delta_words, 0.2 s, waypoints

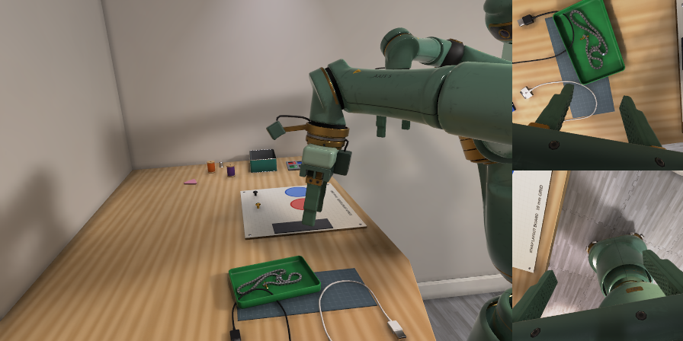R 362 201 907, 0 100 0, 79 0 61, 110. L 84 256 539, -17 98 -3, 34 9 94, 60. Camera 396, -2 31 95, 100 6 0

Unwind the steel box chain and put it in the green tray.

done
